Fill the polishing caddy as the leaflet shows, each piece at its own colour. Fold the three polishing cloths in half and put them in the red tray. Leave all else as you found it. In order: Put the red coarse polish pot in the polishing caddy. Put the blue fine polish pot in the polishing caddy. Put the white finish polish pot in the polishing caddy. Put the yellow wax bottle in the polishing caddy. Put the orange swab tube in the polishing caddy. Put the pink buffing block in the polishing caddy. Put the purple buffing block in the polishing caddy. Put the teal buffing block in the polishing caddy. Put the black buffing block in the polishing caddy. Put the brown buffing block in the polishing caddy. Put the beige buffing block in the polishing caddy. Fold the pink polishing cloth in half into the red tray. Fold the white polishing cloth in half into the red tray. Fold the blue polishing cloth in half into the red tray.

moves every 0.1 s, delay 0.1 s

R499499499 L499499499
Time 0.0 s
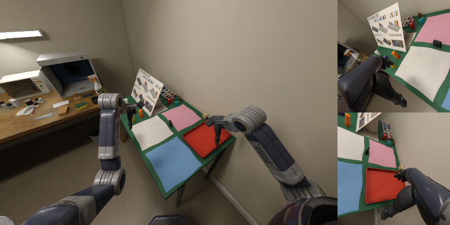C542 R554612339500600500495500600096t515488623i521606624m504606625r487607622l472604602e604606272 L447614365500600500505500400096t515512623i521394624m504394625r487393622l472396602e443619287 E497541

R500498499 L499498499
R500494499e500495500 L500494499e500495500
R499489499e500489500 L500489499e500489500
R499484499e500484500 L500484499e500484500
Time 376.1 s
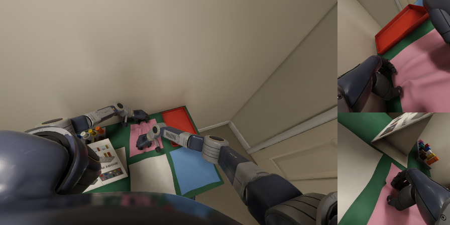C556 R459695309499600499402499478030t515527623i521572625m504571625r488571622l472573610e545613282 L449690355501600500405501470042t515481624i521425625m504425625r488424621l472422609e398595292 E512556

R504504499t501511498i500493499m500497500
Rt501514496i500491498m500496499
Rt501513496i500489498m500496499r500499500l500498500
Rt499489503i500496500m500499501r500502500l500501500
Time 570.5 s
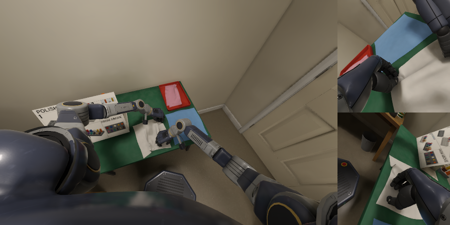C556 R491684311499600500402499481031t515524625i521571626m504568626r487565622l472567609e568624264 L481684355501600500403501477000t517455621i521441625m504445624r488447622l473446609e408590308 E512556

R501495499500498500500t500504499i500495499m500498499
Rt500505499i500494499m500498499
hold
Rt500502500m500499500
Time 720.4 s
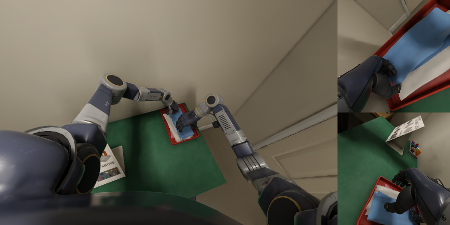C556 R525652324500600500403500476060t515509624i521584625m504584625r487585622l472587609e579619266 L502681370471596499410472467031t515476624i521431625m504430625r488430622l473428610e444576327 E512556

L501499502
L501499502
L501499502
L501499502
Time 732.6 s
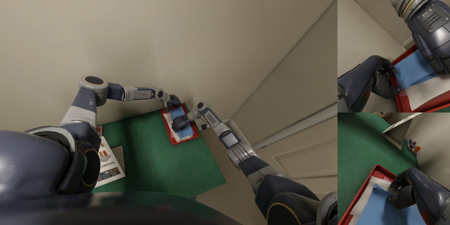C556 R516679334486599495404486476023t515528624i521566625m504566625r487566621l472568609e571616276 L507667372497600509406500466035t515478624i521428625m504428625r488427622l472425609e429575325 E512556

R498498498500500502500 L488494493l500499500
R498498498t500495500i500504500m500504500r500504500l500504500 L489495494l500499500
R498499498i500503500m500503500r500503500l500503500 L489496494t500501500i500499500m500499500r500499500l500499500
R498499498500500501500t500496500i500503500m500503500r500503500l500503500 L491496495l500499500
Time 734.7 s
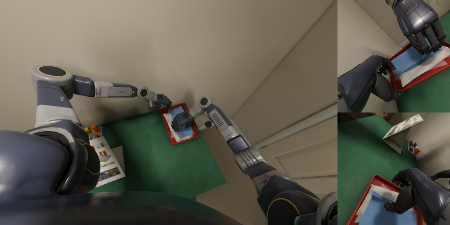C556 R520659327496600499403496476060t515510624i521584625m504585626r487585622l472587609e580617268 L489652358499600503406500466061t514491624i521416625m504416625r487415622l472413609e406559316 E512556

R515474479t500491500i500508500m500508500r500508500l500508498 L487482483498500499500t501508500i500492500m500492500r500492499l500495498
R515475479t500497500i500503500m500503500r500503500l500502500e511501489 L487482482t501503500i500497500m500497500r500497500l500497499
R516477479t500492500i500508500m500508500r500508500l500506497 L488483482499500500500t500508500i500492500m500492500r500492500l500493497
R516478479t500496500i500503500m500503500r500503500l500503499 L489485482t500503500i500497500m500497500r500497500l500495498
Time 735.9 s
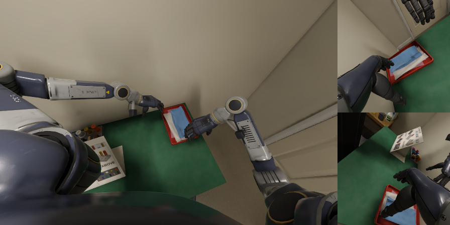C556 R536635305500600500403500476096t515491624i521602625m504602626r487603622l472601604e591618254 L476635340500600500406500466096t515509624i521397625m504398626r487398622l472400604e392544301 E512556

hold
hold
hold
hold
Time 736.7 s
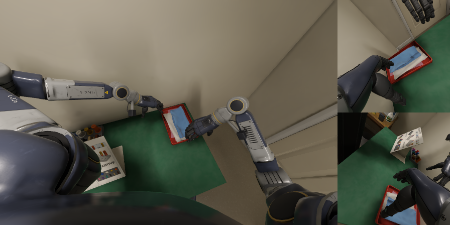C556 R537635304500600500403500476096t515491624i521602625m504602626r487603622l472602604e592617254 L475635339500600500406500466096t515509624i521398625m504398626r487398622l472398604e391544300 E512556

hold
hold
hold
hold
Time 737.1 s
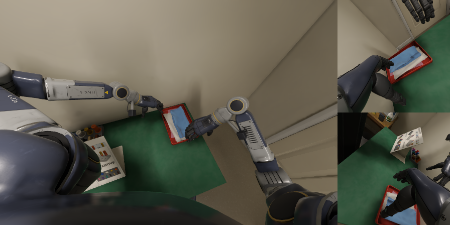C556 R537635304500600500403500476096t515491624i521602625m504602626r487603622l472602604e592617254 L475635339500600500406500466096t515509624i521398625m504398626r487398622l472398604e391544300 E512556

done
